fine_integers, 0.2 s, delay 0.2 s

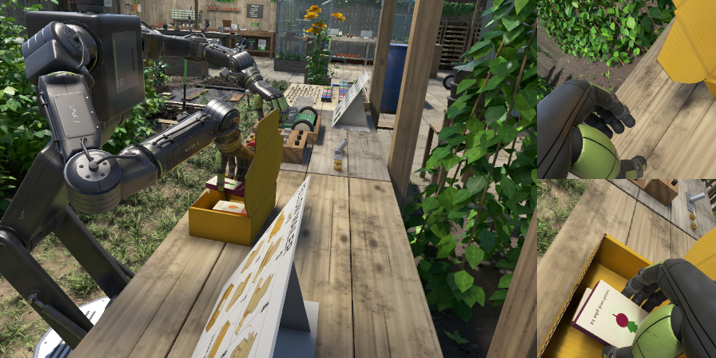R 381 -105 113, -7 1 -100, 28 96 -1, 53, tips 15 11 124, 21 79 125, 4 79 125, -12 79 122, -28 75 109. L 475 192 202, 18 -14 -97, -78 58 -23, 34, tips 15 -22 125, 21 -71 125, 4 -72 125, -12 -72 121, -28 -74 109. Base. Camera 506 -1068 514, -2 93 -37, 100 4 5
38146,-10494,11331,-4414,-30426,-47,5312,1502,1096,12420,2136,7917,12535,380,7898,12546,-1240,7903,12164,-2764,7465,10935,47517,19242,20190,-13600,27011,-3126,3409,1503,-2218,12451,2127,-7078,12531,411,-7174,12530,-1227,-7160,12146,-2769,-7419,10891,0,0,0

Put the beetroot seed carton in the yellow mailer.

39969,-7764,5811,-3490,-31263,-70,3837,1514,2298,12311,2121,7276,12479,387,7472,12480,-1195,7769,12147,-2757,7451,10935,47468,19283,20199,-13596,27009,-3124,3370,1507,-2283,12449,2130,-7067,12532,407,-7141,12535,-1229,-7153,12149,-2769,-7401,10891,-1,-5,0
